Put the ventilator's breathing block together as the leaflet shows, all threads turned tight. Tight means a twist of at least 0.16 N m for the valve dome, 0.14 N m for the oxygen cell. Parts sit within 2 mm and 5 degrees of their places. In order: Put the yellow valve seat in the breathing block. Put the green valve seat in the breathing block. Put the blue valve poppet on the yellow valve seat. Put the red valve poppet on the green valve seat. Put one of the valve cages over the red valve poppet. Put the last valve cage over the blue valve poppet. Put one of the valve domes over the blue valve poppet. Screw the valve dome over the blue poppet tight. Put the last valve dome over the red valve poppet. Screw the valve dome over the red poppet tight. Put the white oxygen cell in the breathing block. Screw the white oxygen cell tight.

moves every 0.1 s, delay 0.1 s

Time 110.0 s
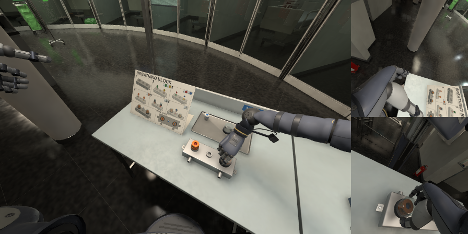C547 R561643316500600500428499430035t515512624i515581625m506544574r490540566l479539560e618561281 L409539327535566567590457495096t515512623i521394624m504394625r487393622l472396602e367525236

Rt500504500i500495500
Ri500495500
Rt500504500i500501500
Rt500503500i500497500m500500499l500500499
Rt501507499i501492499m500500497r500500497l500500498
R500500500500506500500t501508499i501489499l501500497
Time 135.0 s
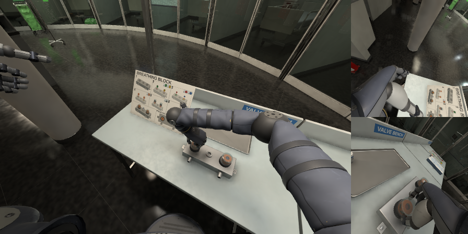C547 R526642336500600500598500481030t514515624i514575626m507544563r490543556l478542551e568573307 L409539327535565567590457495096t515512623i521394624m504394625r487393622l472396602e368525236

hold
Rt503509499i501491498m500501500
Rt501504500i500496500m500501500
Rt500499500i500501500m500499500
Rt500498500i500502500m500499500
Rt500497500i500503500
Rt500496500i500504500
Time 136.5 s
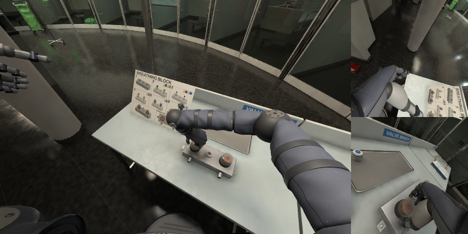C547 R526643337500600500600500500039t515510624i515583626m507544573r490541563l478539557e569572307 L409539327535566567590457495096t515512623i521394624m504394625r487393622l472396602e368525236

R500500500500447500500r500500502l500500502
R500499499500447500500m500500501e526476497
R500500499500447500500r500499501
R500500500500447500500r500499501l501500501e533476491
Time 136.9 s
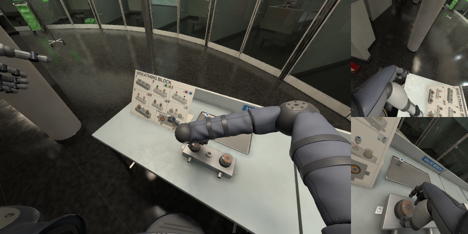C547 R526643337500600500569500572039t515510624i515583626m507544574r490541565l478539559e579563306 L409539327535565567590457495096t515512623i521394624m504394625r487393622l472396602e367525236

R500500500500447500500
R500499500500448500500e535479485
R500499499499448500500
R500500500499447500500e532485482
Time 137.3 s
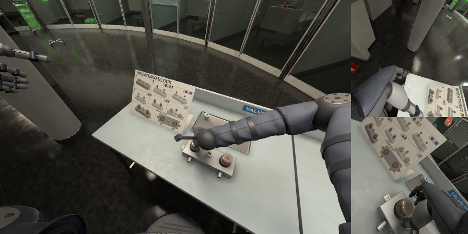C547 R525643336501600500497500600039t515510624i515583626m507544575r490540566l479539560e593554301 L409539327535565567590457495096t515512623i521394624m504394625r487393622l472396602e367525236

R500500500500447501500
R500500501500451501500
R500500501499455501500
R499499502500464501500
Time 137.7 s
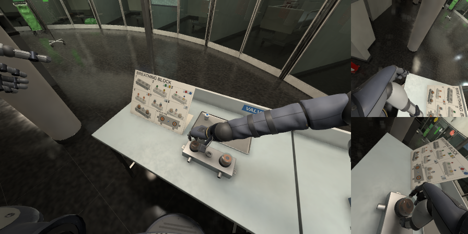C547 R525643336501600500428501569039t515510624i515583626m507544575r490540566l479539560e600544297 L409539327535566567590457495096t515512623i521394624m504394625r487393622l472396602e367525236

R499498503501482501500
R500499501500495501500
hold
hold
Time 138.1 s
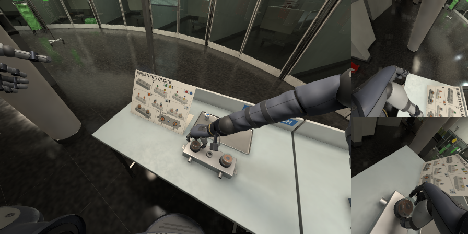C547 R526643336500600500413500549039t515510624i515583626m507544575r490540566l479539560e592534300 L409539327535566567590457495096t515512623i521394624m504394625r487393622l472396602e368525236

Rt500505500i500496500
hold
Ri500496500
Rt500504500i500495500
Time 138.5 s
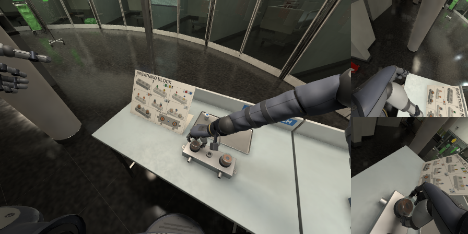C547 R526643336500600500413500549033t515514624i515580626m507544575r490540566l479539560e591534300 L409539327535566567590457495096t515512623i521394624m504394625r487393622l472396602e368525236

Rt500499500i500495500
Ri500495500
Rt500501500i500498500
Rt500506500i500494499m500500498r500500499l500500499
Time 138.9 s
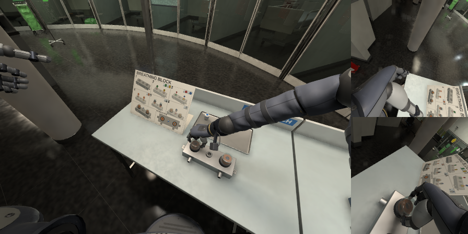C547 R525643336500600500413499549032t515513624i515577626m507544575r490540566l479539560e591534300 L409539327535566567590457495096t515512623i521394624m504394625r487393622l472396602e367525236

Rt501511499i501490498m500500497r500500497l500500497
Rl501500497
R500500499500507500500t500511499i501489499m500500497r500500497
R499501499500523501500m500500497r500500497l501501497e533532489
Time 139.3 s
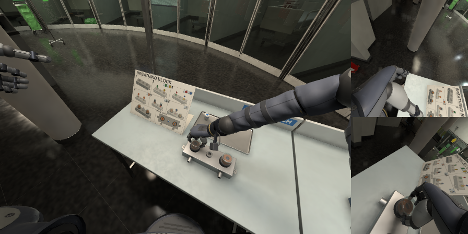C547 R525643336500600500414500550030t515515624i515575625m507544572r490540563l479539557e591534300 L409539327535566567590457495096t515512623i521394624m504394625r487393622l472396602e367525236

R500501499500537501500t501510499m500500497
R502500500500546500500t504511499m500500497r500500497e525550490
R502500501500551500500i501490498m500500497r500500497l500500498
R500501501500553500500e487535508
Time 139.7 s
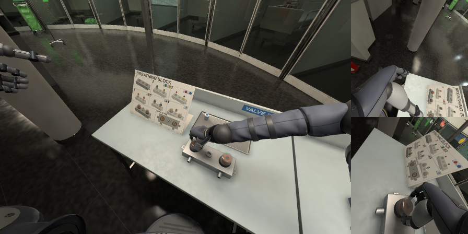C547 R525643336499600500455500589029t515516624i515576626m507544568r490540560l479540554e603551295 L409539327535566567590457495096t515512623i521394624m504394625r487393622l472396602e367525236

R500500500500554500500t501510499m500500497r500501497l500500498e473526515
R500500500500554500500
R500501500500553500500e461520517
R500500500500553500500m500501498r499501499l500501499e459514516
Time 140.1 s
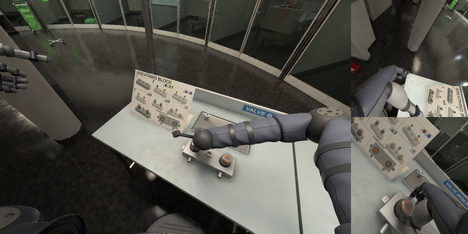C547 R526643336498600500542500591030t515515625i515575625m507544565r490541557l479540552e591565302 L409539327535566567590457495096t515512623i521394624m504394625r487393622l472396602e367525236

R500500500499554499500
R499500500499554499500e465522507
R499500500500554500500i501491499r500502499l500501499
R500500500500553500500e471516503
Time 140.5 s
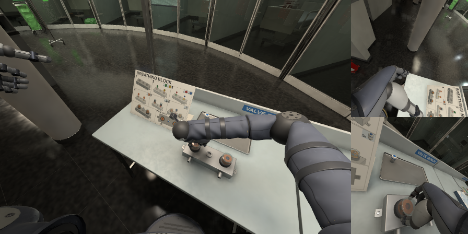C547 R526643336499600501595501532030t514515625i515575625m507545563r490542556l478541551e576575305 L409539327535566567590457495096t515512623i521394624m504394625r487393622l472396602e368525236

R500500500499552500500e473499506
R499500500499536500500e482491506
R499500501500514500500
R500500501
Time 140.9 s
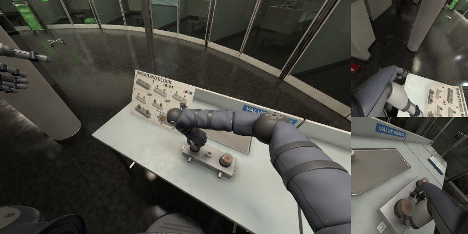C547 R526643336500600500598500481030t514515625i515575626m507545563r490543556l478542551e569574306 L409539327535566567590457495096t515512623i521394624m504394625r487393622l472396602e368525236

hold
Rt502509499i501491499
Rt501504500i500496500
Rt500499500i500501500
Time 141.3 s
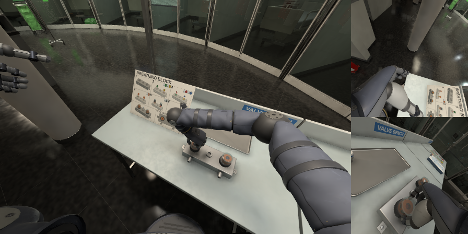C547 R526643336499600500598501481030t514515625i515576626m507545563r490543556l478542551e568573307 L409539327535566567590457495096t515512623i521394624m504394625r487393622l472396602e367525236

Rt500498500i500502500
Rt500497500i500503500
Rt500496500i500504500
Rt501495500i501506500m500499504r500499504l500499503
Rt501498500m500498507
Rm500498508r500498507l501498506
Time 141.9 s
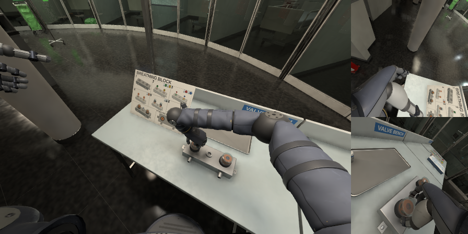C547 R526643336499600500598501481037t514511625i515581626m507545564r490543556l478541551e568573307 L409539327535566567590457495096t515512623i521394624m504394625r487393622l472396602e367525236

Rm500500506l500499503
R500500500500499500500m500501504r500500503
R500500500500482500500m500501503r500500502l500500502
R500500500500461500500r500500502
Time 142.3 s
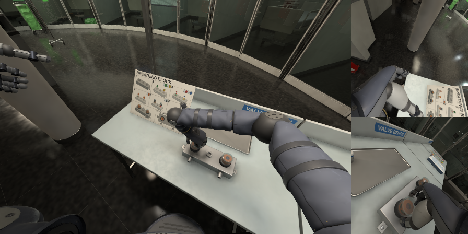C547 R526643336499600500599501485039t515510625i515584626m507544573r490541563l478540556e569573307 L409539327535566567590457495096t515512623i521394624m504394625r487393622l472396602e367525236

R500499500501450500500e520480500
R501499500501447500500r500500502l501500502
R501500500500447500500r500499501e526475497
R500500500500447500500
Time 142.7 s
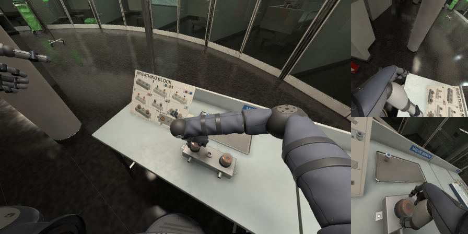C547 R526643336499600500583501556039t515510625i515584626m507544574r490541565l479540558e579564306 L409539327535565567590457495096t515512623i521394624m504394625r487393622l472396602e367525236

R500500500501447500500e531477491
R500500500501447500500
R500499500500447500500e534479485
R500500499500447500500
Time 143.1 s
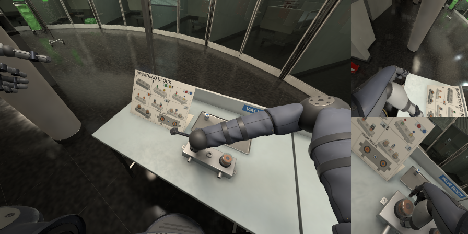C547 R526643336499600500516500599039t515510625i515584626m507544574r490540566l479540559e594554301 L409539327535566567590457495096t515512623i521394624m504394625r487393622l472396602e367525236

R500500500500447500500e531487482
R500500501500448500500
R500500501500452501500
R500500501500456501500e484465505
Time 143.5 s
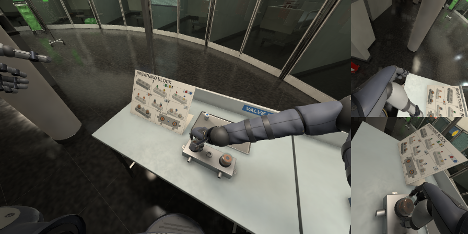C547 R525643336500600500449500586039t515510625i515584626m507544574r490540566l479540559e601548297 L409539327535565567590457495096t515512623i521394624m504394625r487393622l472396602e367525236

R499499502500464501500
R499497503501480501500
hold
hold
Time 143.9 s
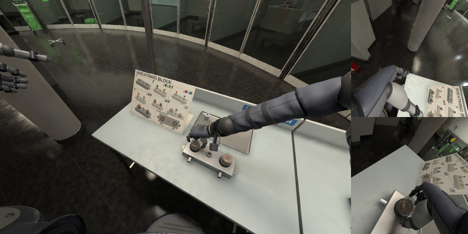C547 R526643336500600501413499549039t515510625i515584626m507544574r490540566l479540559e592534299 L409539327535566567590457495096t515512623i521394624m504394625r487393622l472396602e368525236

hold
hold
hold
Rt500504500i499496500
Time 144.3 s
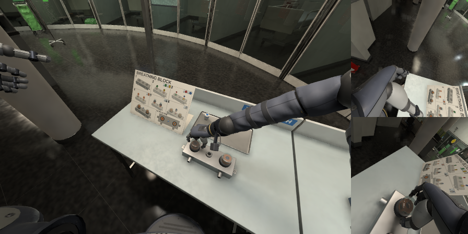C547 R525643336499600501413499549039t515510625i515584626m507544574r490540566l479540559e592534300 L409539327535566567590457495096t515512623i521394624m504394625r487393622l472396602e367525236

hold
Rt500504500
Rt500503500i500495500
Rt500503500i500494500
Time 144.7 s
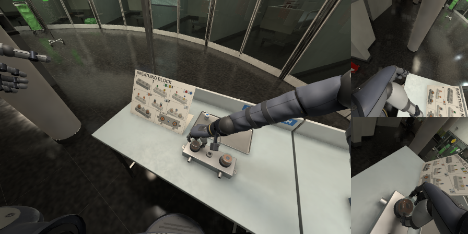C547 R525643336499600501413499549033t515514625i515580626m507544574r490540566l479540559e592534299 L409539327535566567590457495096t515512623i521394624m504394625r487393622l472396602e367525236

Rt500503500
Rt500501500i500498500
Rt501505499i501494499m500500499
Rt501510498i502490498m500500497r500500497l500500497
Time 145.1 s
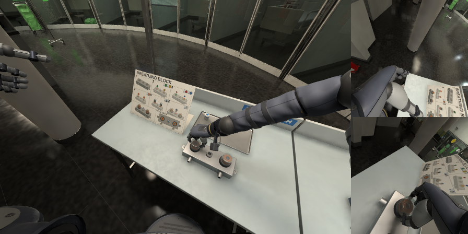C547 R526643336499600501413499549031t515515625i514577626m507544574r490540566l479540559e592534299 L409539327535566567590457495096t515512623i521394624m504394625r487393622l472396602e368525236

Ri502489498
R499501499499512500500t500510499i501489498m500500497r500500497
R499501499499528500500m500500497r500500497l501501498
R501500499500538500500t502511499m500500497r500500497l501501498e538553484
R502500500500545500500t505512499i501491499m500500497l501501498
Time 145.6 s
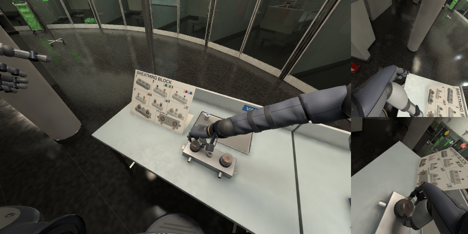C547 R525643336500600500424500565030t512514624i515575625m507544570r490540562l479540556e601543297 L409539327535566567590457495096t515512623i521394624m504394625r487393622l472396602e368525236

R501500501500551500500m500500497r500500497l500500498e500541500
R500500501500554500500
R499500500501555500500t501510499m500500497r500501497l500500498e472528515
R500500500501554500500e463522518
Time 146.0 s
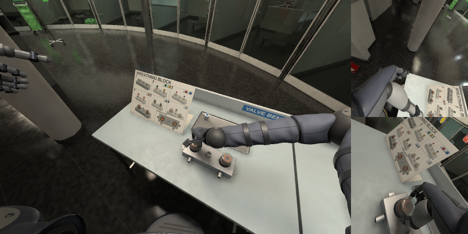C547 R526643336499600499487501599030t515515624i515576625m507544567r490540559l479541553e602562296 L409539327535566567590457495096t515512623i521394624m504394625r487393622l472396602e367525236

R500500500500554500500m500500497l500501498e460520517
R500500500499554500500e458518515
R499500500499554499500m500501498r499501499
R499500500500554499500e463521507
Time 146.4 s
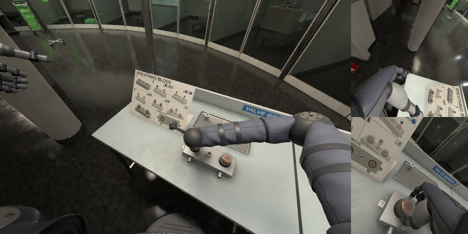C547 R526643336498600500570501571030t514515624i515575625m507544563r490541557l478541551e582573303 L409539327535566567590457495096t515512623i521394624m504394625r487393622l472396602e367525236

R500500500500554500500
R500500500499554500500t503511499r500502499e470509505
R500500500499550500500e472491509
R500500501500532499500
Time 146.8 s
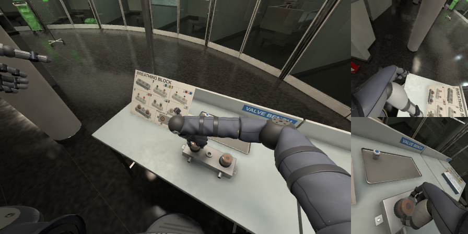C547 R526643336499600500600501499030t514515624i515575625m507545562r490542556l478542551e570576306 L409539327535566567590457495096t515512623i521394624m504394625r487393622l472396602e367525236

R500499501
hold
hold
R500500501t503509499i501493499
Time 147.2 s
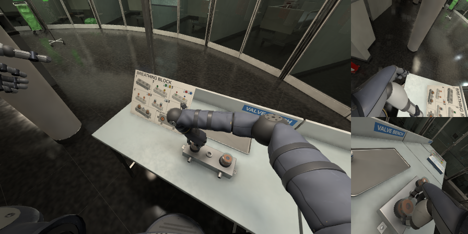C547 R526643336500600500598500481030t514515624i515575625m507545562r490543556l478542551e568576306 L409539327535566567590457495096t515512623i521394624m504394625r487393622l472396602e367525236

Rt501503500i500498500
Rt500499500i500501500
Rt500498500i500502500
Rt500496500i500503500
Rt500496500i500504500
Rt501496500i500505500m500499505r500498504l500500503
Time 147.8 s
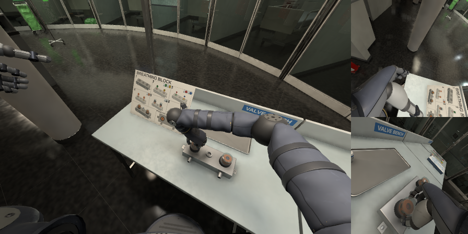C547 R526643336500600500598500481035t514512624i515578625m507545562r490543556l478542551e568576306 L409539327535566567590457495096t515512623i521394624m504394625r487393622l472396602e367525236

Rt501499500i500504500m500498507r500499504l500499503
Rm500498508r500498507l501498506
Rm500500506l500499503
R500500500500497500500m500500505r500500504l500500503e501495501
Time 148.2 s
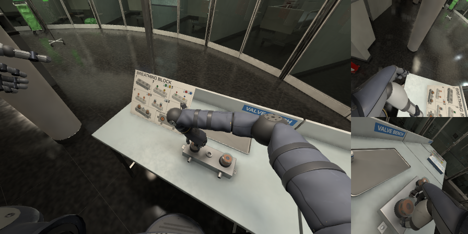C547 R526643336500600500598500481038t515510624i515583626m507543570r490541561l479540556e568576306 L409539327535566567590457495096t515512623i521394624m504394625r487393622l472396602e367525236

R500500500500478500500r500500502l500500502e506489502
R500500500500458500500r500500502
R501499500500448500500e522479500
R501499500500447500500r500500502l500500501
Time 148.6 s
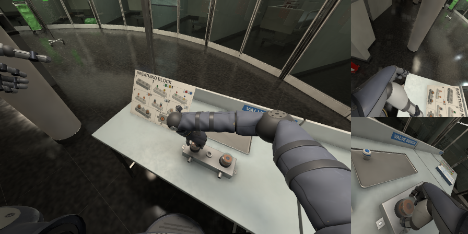C547 R526643336500600500599500513038t515510624i515583626m507543574r490541564l478540558e572572306 L409539327535566567590457495096t515512623i521394624m504394625r487393622l472396602e368525236

R500500500500447500500e529477496
R500500500500447500500
R500500500501447500500l501499501e534477490
R500500500501447500500
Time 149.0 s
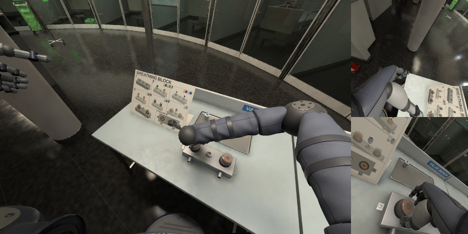C547 R526643336500600500550500586038t515510624i515583626m507543574r490541566l478540559e587559304 L409539327535566567590457495096t515512623i521394624m504394625r487393622l472396602e367525236

R500500499500447500500e534478485
R500499499500448500500
R500499500500448501500e530486482
R500500501500448501500
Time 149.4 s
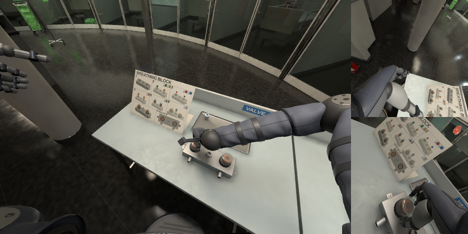C547 R525643336500600500473500596038t515510624i515583626m507543574r490541566l479539560e601551297 L409539327535565567590457495096t515512623i521394624m504394625r487393622l472396602e367525236

R500501501500451500500
R500500501500455500500
R499498503500467501500
R499497503500485501500
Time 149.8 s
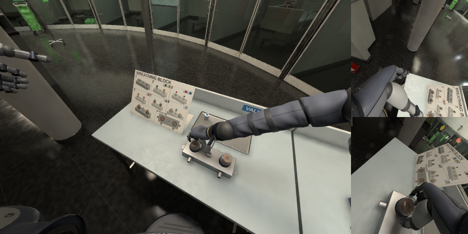C547 R525644335500600500420500560038t515510624i515583626m507543574r490541566l479539560e596539298 L409539327535566567590457495096t515512623i521394624m504394625r487393622l472396602e367525236

R500499501
hold
hold
hold
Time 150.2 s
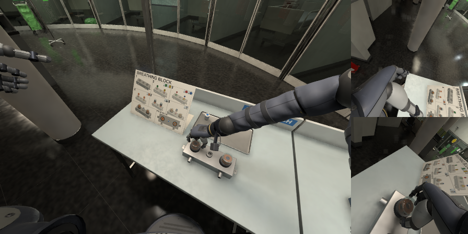C547 R526643336499600500413499549038t515510624i515583626m507543574r490541566l479539560e591534300 L409539327535566567590457495096t515512623i521394624m504394625r487393622l472396602e367525236

hold
R498500500
R499500500
hold
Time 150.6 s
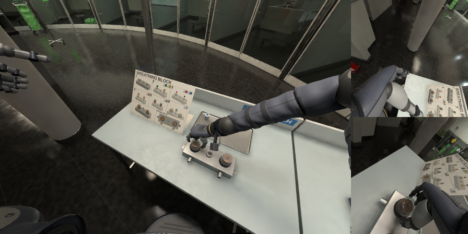C547 R526643336499600500413499549038t515510624i515583626m507543574r490541566l479539560e591534300 L409539327535566567590457495096t515512623i521394624m504394625r487393622l472396602e368525236

hold
hold
Rt500504500i500496500
Rt500505500i500495500
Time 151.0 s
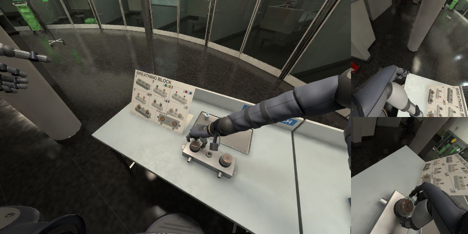C547 R525643336499600500413499549038t515510624i515583626m507543574r490541566l479539560e591534300 L409539327535566567590457495096t515512623i521394624m504394625r487393622l472396602e367525236

hold
Rt500504500i500495500
Rt500499500i500495500
Ri500495500
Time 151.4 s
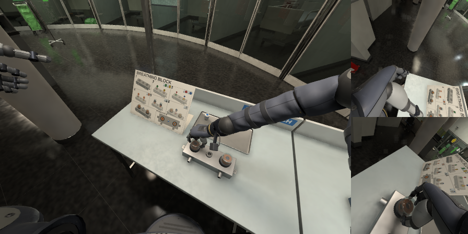C547 R525643336499600500413499549031t515514625i515577626m507543574r490541566l479539560e591534300 L409539327535566567590457495096t515512623i521394624m504394625r487393622l472396602e367525236

Rt501503500i501497500
Rt501508499i501493499m500501498r500500497l500501498
R500500500500503500500t501511499i501491498m500500497l501500497
R499501499500516500500m500500497r500500497e530528490
